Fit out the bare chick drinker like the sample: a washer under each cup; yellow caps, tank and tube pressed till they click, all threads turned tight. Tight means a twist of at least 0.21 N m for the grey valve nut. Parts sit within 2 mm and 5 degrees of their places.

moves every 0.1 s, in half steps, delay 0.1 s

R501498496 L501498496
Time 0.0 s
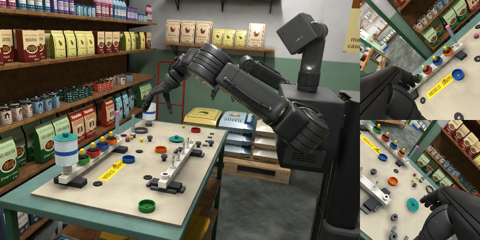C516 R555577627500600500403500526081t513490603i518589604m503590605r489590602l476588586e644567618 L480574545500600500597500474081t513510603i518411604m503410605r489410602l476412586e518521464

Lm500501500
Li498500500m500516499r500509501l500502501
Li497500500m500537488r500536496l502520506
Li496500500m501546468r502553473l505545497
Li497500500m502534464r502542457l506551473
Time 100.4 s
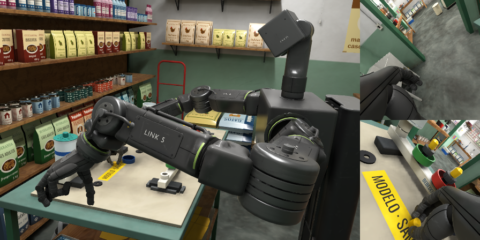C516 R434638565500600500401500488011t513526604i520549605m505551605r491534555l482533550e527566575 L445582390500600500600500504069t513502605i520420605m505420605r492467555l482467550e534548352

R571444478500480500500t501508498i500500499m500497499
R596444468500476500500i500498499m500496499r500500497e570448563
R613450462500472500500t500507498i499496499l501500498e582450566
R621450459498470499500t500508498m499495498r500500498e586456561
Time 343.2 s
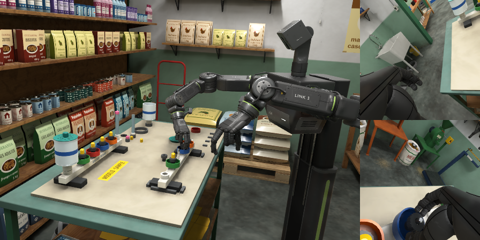C516 R508623582500600500554500416035t513516605i520563606m506564606r492534555l482533550e538565654 L536582469500600500591500541069t513502605i520420605m505420605r492467555l482467550e632549466

hold
hold
hold
hold
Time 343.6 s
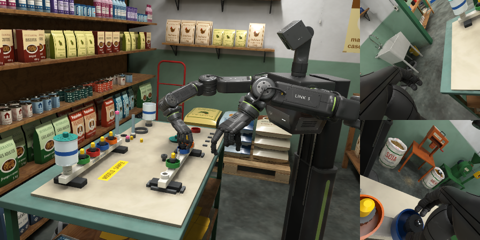C516 R509622582500600499576499435035t513516605i520563606m506564606r492534555l482533550e538564648 L536582469500600500591500541069t513502605i520420605m505420605r492467555l482467550e632549466

Rt500502500i500498500m500497500
Rt500505500i500494500m500494500
Rt500505500
R503498503t500505500i500494500m500494500
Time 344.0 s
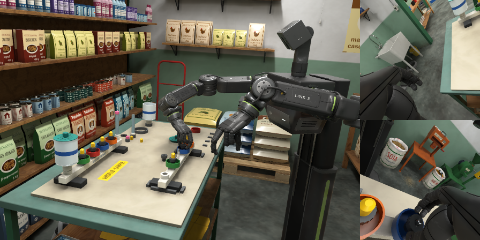C516 R508622581500600500576500435029t513518605i520559606m506559606r492534555l482533550e538564648 L536582469500600500591500541069t513502605i520420605m505420605r492467555l482467550e632549466

Rt500499500i500494500m500494500
R503498503500508500500t500499500i500494500m500494500
R502498501502544501500i500494500
R501498503501586503500t501508499i500498499m500498499e508480580
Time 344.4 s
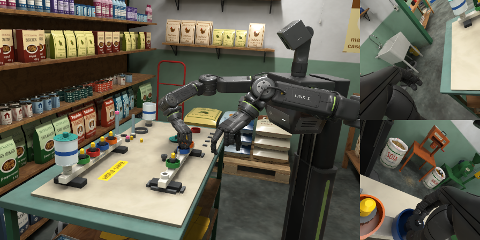C516 R509622581500600500575500433023t512517605i520553606m506554606r492534555l482533550e538564649 L536582469500600500591500541069t513502605i520420605m505420605r492467555l482467550e632549466

R500500504499622502500t502516496i499496498m499495497r500501498l500500498
R500498504497636501500t503524493i498492496m499492495r500500497e519438595
R501498503496634500500t504524492i498488496m499489495
R502496501496626500500t504522493r500500498l501500498
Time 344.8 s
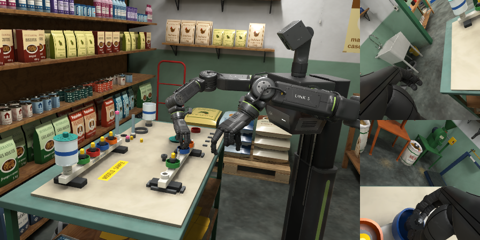C516 R508623582499600502521503402020t512522604i520554605m505553605r492534553l482533548e540556664 L536582470500600500591500541069t513502605i520420605m505420605r492467555l482467550e632549466

R503496499496610500500r500500498e516368474
R504496500496588500500m500490496r500500498l501500498
R504496501496570500500r500500498l500500498e523368406
R505496504498558499500
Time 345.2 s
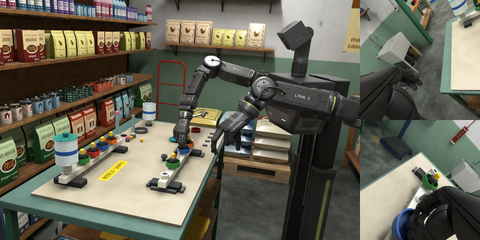C516 R508623581499600501462501407019t511521604i520553605m505552605r492534551l483533546e543535657 L536582470500600500591500541069t513502605i520420605m505420605r492467555l482467550e632549466

R506496502498554499500r500500498l500500498
R504498501500554500500
R503496503497552501500e486552537
R501496503499552504500t507522493r499501499l500501499e484558535
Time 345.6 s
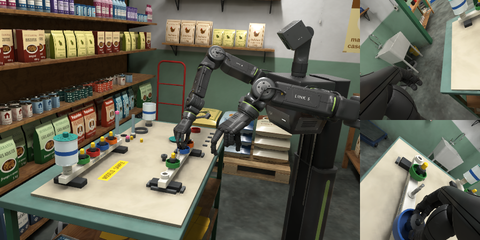C516 R508623582501600501436501423019t510521604i520553605m505553605r492534549l483533544e544533656 L535582469500600500591500541069t513502605i520420605m505420605r492467555l482467550e632549466

R501496503499550502500e485558527
R502496501499550502500
R502496501499548502500
R502496501499556502500i498488495r500501499l500501499
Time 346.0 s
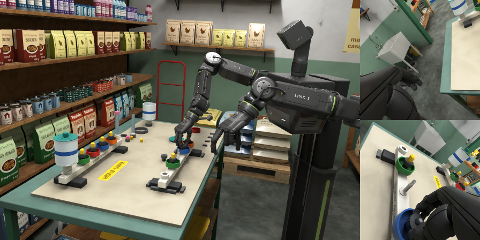C516 R508623582500600500418500443019t512521604i520553606m505553605r491534548l482534543e542540659 L536582469500600500591500541069t513502605i520420605m505420605r492467555l482467550e632549466

R502496501500584500500
R502496501500612500500e488514425
R502496501500632500500e494498393
R502496501501640503500e502488372
